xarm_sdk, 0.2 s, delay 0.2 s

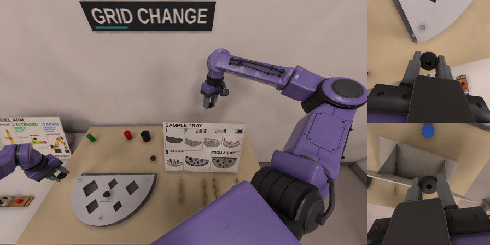R 473 -370 331, 1 0 -100, -2 -100 0, 31. L 576 390 117, 1 0 -100, -53 85 0, 31. Base. Camera 114 -32 734, 58 -31 -75, -47 -88 0
right.set_servo_cartesian([473.0, -369.8, 331.1, -179.9, -0.4, -1.1])
right.set_gripper_position(278)
left.set_servo_cartesian([575.5, 390.2, 117.5, -179.9, 0.3, -148.2])
left.set_gripper_position(276)
base.move(0.0, 0.0, 0.0)

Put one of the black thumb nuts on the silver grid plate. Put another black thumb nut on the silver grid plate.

right.set_servo_cartesian([475.7, -374.3, 328.3, -179.9, -0.3, -1.2])
right.set_gripper_position(188)
left.set_servo_cartesian([578.8, 386.8, 116.8, -180.0, 0.3, -148.2])
left.set_gripper_position(7)
base.move(-23.5, -0.6, 2.9)
